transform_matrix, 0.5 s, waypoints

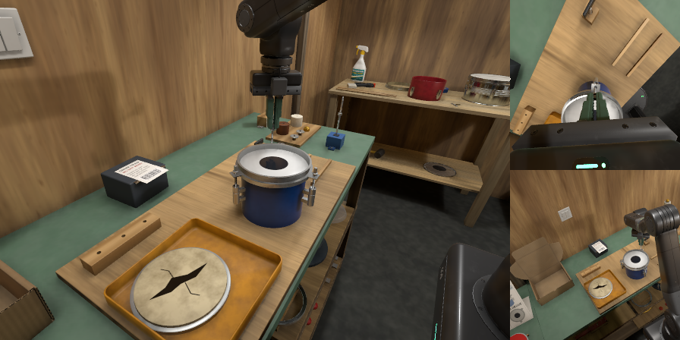R 588 -155 1004, 0 0 -100, -72 -69 0, 4. Base. Camera 269 395 1230, 48 -72 -49, -82 -57 2
matrix: 0.692 -0.722 0.002 0.588 -0.722 -0.692 -0.001 -0.155 0.002 -0.001 -1.000 1.004; gripper: 0.004
base: 0.000 0.000 0.000

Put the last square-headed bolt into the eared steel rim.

matrix: 0.686 -0.728 0.001 0.587 -0.728 -0.686 -0.001 -0.156 0.001 0.000 -1.000 0.993; gripper: 0.001
